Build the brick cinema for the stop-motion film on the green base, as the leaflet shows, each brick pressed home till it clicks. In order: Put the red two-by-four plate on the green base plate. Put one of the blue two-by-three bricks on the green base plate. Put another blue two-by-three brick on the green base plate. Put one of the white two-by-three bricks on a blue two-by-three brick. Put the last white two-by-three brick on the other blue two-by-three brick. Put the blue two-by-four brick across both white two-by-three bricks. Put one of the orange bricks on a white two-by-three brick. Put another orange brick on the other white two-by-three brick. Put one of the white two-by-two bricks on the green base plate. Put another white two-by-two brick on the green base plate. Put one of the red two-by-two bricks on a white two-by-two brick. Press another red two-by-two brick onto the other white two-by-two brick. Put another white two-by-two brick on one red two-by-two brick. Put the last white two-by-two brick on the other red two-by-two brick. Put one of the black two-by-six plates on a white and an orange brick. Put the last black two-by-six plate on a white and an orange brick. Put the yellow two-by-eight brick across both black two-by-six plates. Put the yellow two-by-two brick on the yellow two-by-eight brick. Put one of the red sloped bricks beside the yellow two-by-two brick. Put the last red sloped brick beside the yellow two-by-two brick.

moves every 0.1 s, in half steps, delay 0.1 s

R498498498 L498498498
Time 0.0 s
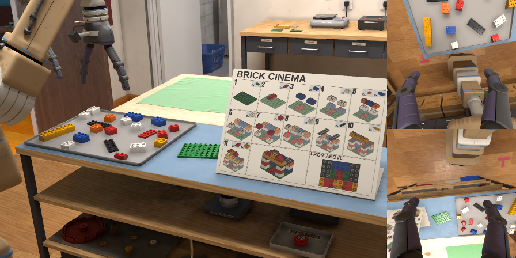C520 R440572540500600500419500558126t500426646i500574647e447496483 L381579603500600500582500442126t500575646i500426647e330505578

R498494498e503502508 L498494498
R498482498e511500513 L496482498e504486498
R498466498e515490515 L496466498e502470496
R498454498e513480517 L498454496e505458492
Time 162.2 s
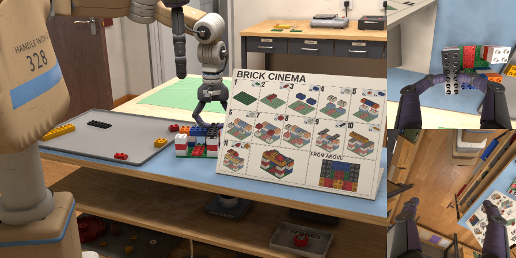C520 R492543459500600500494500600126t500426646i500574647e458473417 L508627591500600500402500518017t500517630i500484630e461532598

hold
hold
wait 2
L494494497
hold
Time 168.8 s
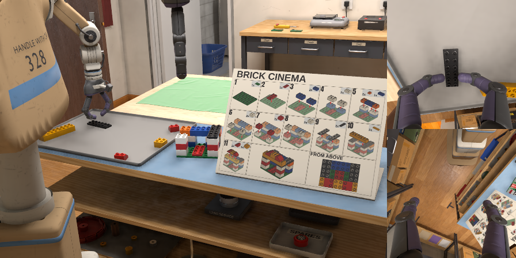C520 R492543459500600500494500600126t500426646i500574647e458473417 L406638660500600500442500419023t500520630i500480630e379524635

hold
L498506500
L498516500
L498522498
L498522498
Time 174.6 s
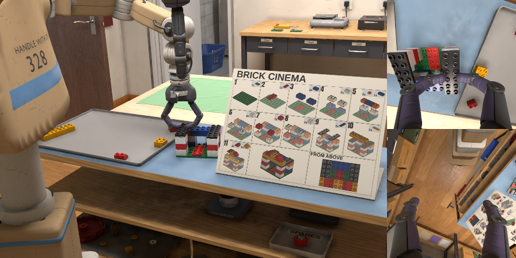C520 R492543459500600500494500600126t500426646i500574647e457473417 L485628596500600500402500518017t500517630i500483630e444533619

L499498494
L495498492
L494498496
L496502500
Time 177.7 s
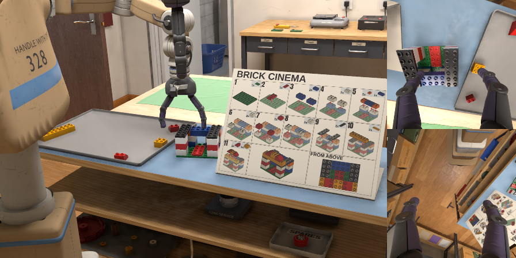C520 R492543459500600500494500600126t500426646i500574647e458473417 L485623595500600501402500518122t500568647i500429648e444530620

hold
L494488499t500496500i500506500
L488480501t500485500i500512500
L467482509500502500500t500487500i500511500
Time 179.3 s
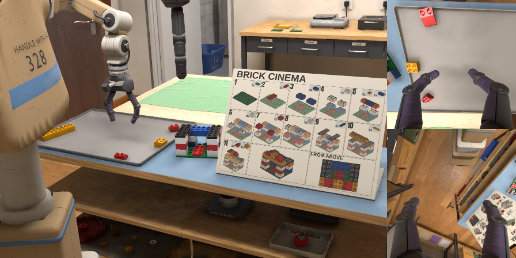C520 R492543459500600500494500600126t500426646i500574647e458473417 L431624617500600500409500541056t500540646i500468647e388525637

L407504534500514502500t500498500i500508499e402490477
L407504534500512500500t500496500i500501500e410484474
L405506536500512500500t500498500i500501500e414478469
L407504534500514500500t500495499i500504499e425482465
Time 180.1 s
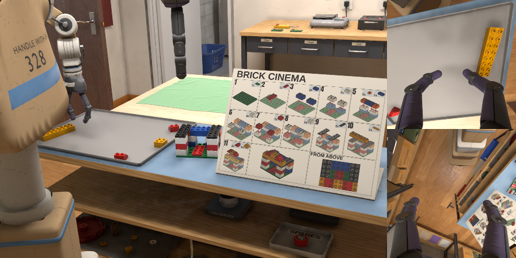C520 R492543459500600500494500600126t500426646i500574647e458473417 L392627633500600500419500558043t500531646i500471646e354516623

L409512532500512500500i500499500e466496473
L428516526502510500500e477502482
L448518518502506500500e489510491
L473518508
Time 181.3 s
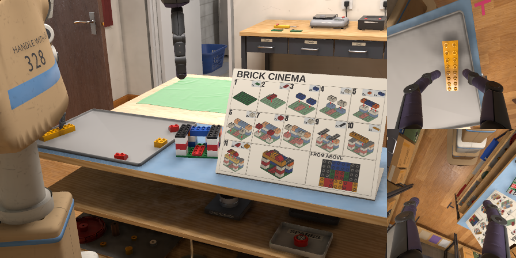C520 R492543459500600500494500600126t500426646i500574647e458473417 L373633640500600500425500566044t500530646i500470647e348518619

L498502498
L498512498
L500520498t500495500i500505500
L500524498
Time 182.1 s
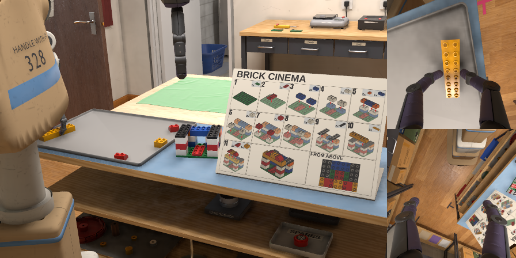C520 R492543459500600500494500600126t500426646i500574647e458473417 L373640640500600500425501566031t500524646i500476647e350523621

L500490496t500499500i500501500
L502476496t500488495i500518493
L519466488500504500500t500477490i500535483
L548460476500510500500t500469484i500544474
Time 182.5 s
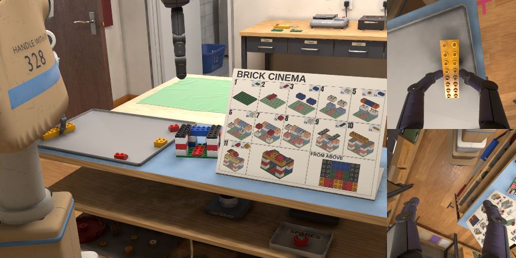C520 R492543459500600500494500600126t500426646i500574647e458473417 L373637640500600500425500566027t500521646i500478646e350520620

L577462462500518500500t500471485e525488518
L600468452500524500500t500470485e540500529
L611476447500528500500i500543475e561512541
L615480446500530500500e576516547
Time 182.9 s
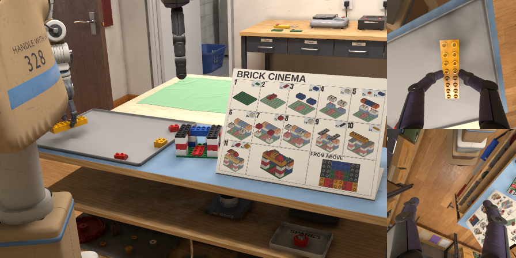C520 R492543459500600500494500600126t500426646i500574647e458473417 L392630632500600500435500576025t500520645i500479646e358519626

L615480446500530500500e594522548
L615480446500528500500e607526541
L613482445498528500500
L613482445498528500500
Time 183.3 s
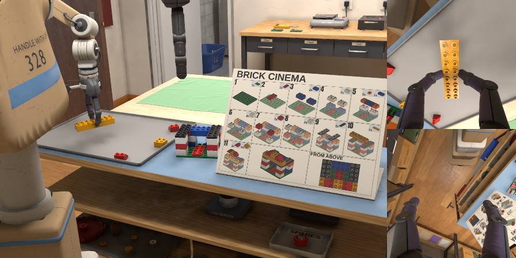C520 R492543459500600500494500600126t500426646i500574647e458473417 L414627622500600500451499587025t500520645i500479646e374523634

L613480445500528500500
L617480442500530500500
L617480442500530500500
L619480442500530498500
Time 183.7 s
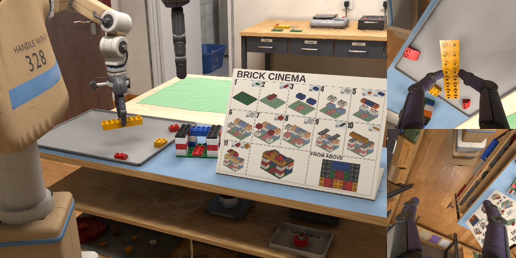C520 R492543459500600500494500600126t500426646i500574647e458473417 L442623609500600500474500597025t500520645i500479646e409528636

L615480446500528498500e623498464
L615480444500528500500
L615480446500530500500
L613482443500530498500e606486435
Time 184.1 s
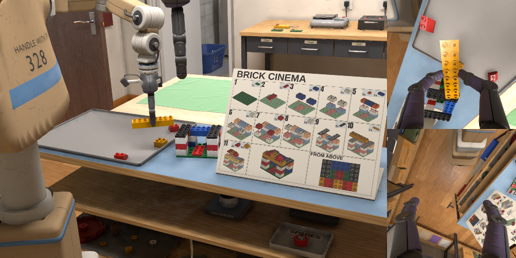C520 R492543459500600500494500600126t500426646i500574647e458473417 L468619597499600500495500600025t500520645i500479646e434528627

L607484447500528498500e597478428
L598488452500524498500
L576498462500518498500
L546512476500512498500
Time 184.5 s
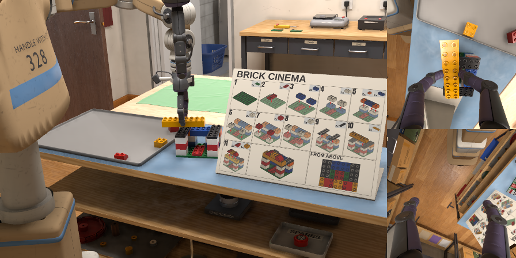C520 R492543459500600500494500600126t500426646i500574647e458472417 L490617587499600499514501599025t500520645i500479646e451525612

L523518488
L506518495
L498512498
L496506500
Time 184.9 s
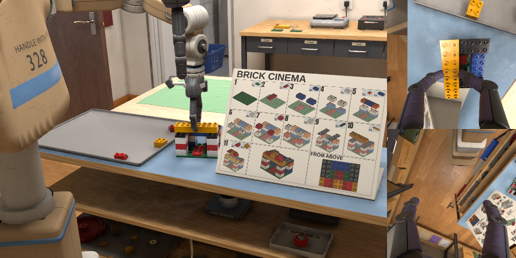C520 R492543459500600500494500600126t500426646i500574647e458472417 L495621585499600499518501598025t500520645i500479646e454527609

hold
hold
hold
L498498502500502500500
L499500506500504500500
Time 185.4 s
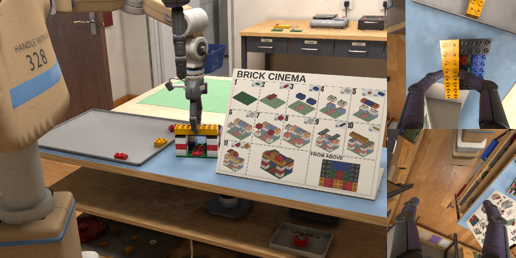C520 R492543459500600500494500600126t500426646i500574647e458472417 L495622585500600499518501598025t500520645i500479646e454528609

L500502502
hold
L496498496
L494498497
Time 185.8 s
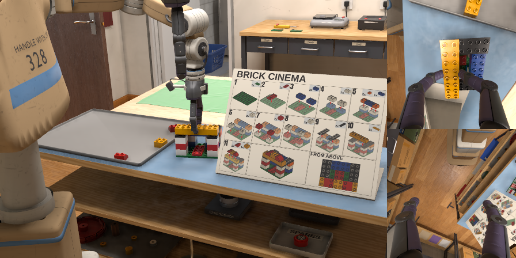C520 R492543459500600500494500600126t500426646i500574647e458472417 L495622586500600499520501598025t500520645i500479646e454528609

L496500500
L498498504
L498500502500500500500
L498504498
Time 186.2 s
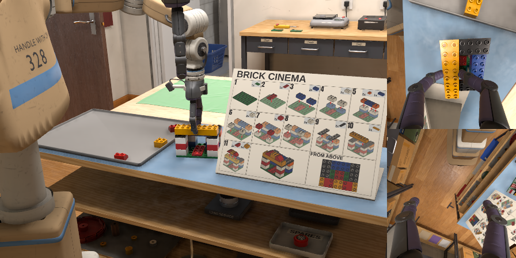C520 R492543459500600500494500600126t500426646i500574647e458472417 L495623586500600499520501598025t500520645i500479646e454528609

L498514496
L498524496
L498524496
hold
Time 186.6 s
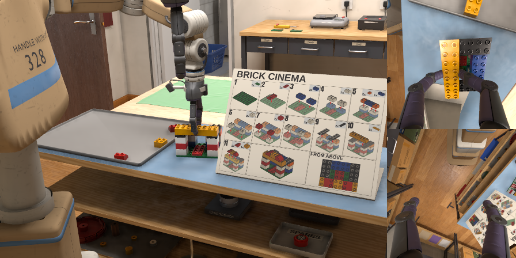C520 R492543459500600500494500600126t500426646i500574647e458473417 L495624586500600499520501598024t500520645i500479645e454529609

hold
hold
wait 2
L496508496t500484494i500524491
L496500496t500499500i500501500
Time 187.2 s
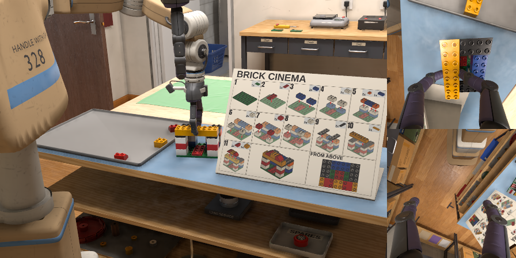C520 R492544459500600500494500600126t500426646i500574647e458473417 L495624586500600500520500598025t500521645i500479645e454529609

L498498498t500502500i500498500
L498494498t500503500i500496500
L494480497t500506500i500495500
L490464501t500507501i500494501
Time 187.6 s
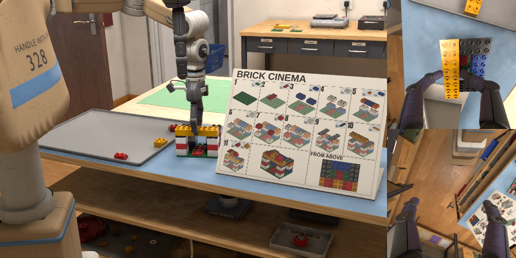C520 R492543459500600500494500600126t500426646i500574647e458472417 L495622586500600499520501598033t500525645i500475646e454528610

L475458510500504500500t500505501i500496501
L458464522500508500500t500503501i500497501
L441480537500514500500
L423498550500518502500t500501500
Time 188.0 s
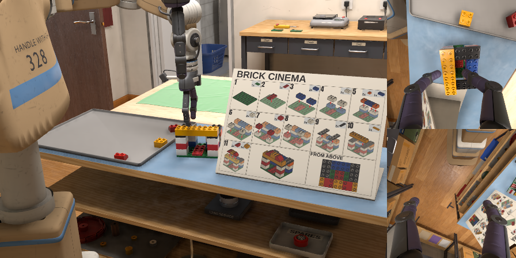C520 R492543459500600500494500600126t500426646i500574647e458472417 L487616591500600499526501597042t500530646i500471647e446524618

L417514553500518502500
L417528551500518500500
L426544544502518500500
L439552535502518500500
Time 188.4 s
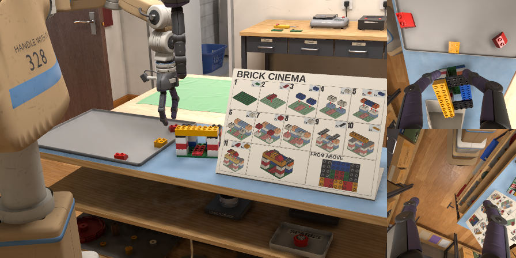C520 R492543459500600500494500600126t500426646i500574647e458472417 L471622602500600500539500592043t500530646i500471647e432527628

L460552523500514500500
L481546510500508500500e498516500
L492534503e508512495
L498516500e506506497
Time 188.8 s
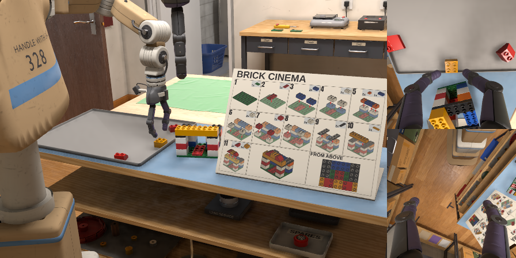C520 R492543459500600500494500600126t500426646i500574647e458473417 L466633605500600500545500589043t500530646i500471647e429530629

L496506498
hold
L498496498
hold
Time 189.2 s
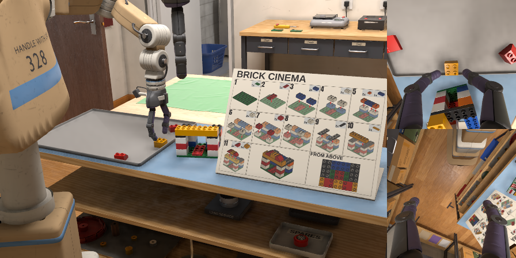C520 R492543459500600500494500600126t500426646i500574647e457473417 L465634606500600500545500589043t500530646i500471647e429531629

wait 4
L500496496
hold
L498498498
hold
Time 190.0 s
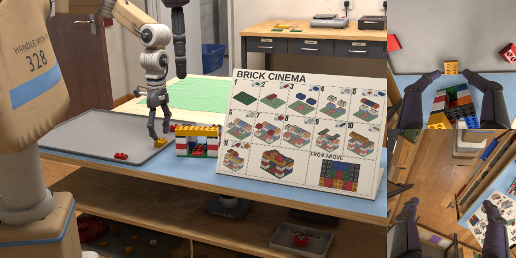C520 R492543459500600500494500600126t500426646i500574647e457473417 L466634605500600500545500589043t500530646i500471647e430531629

L498502498
L498510498
L498518496t500495500i500505500
L496524498
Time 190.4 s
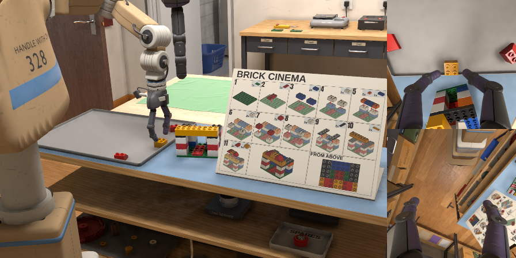C520 R492543459500600500494500600126t500426646i500574647e457473417 L466636605500600500545500589043t500530646i500471647e431532628

L498520498t500495500i500505500
L498510498t500495500i500505500
L498502498t500495500i500505500
Lt500495500i500505500
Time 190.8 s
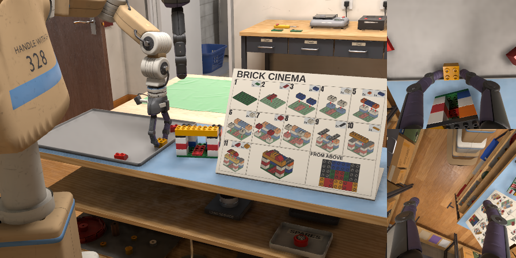C520 R492543459500600500494500600126t500426646i500574647e457473417 L466640605500600500545500589031t500524646i500477647e431534628

L496488498t500495499i500508498
L498472498t500483493i500525489
L503448494500498500500t500473487i500540478
L507420491500492500500t500469484i500544474
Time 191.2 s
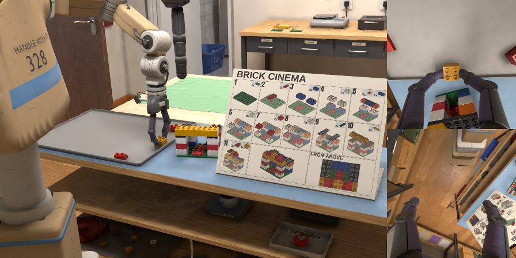C520 R492543459500600500494500600126t500426646i500574647e457473417 L466636605500600500545500589026t500521646i500479646e430531629

L521406484500486500500i500544474
L539406471500482500500
L560420457500480502500e557464469
L577446446502482502500e581470449
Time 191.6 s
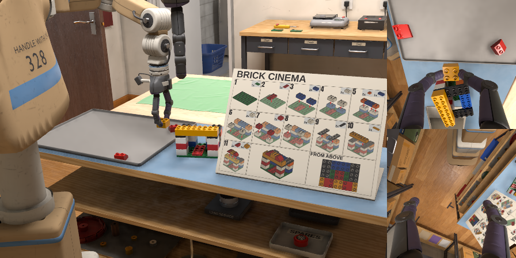C520 R492543459500600500494500600126t500426646i500574647e458473417 L472618601501600499535500594025t500520645i500479646e434524627

L586468439502482502500e590470433
L584484439500482500500e583480427
L568496452500486498500e561498439
L545510466500492498500
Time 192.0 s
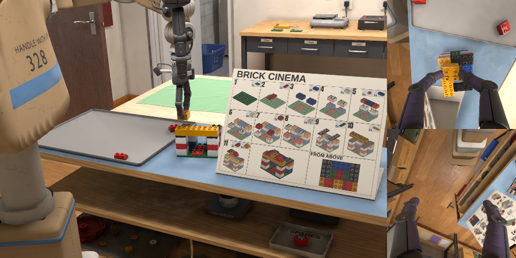C520 R492543459500600500494500600126t500426646i500574647e458472417 L490612589500600500522500597025t500520645i500479646e451520613

L522518482
L507518493500498498500
L498514498
hold
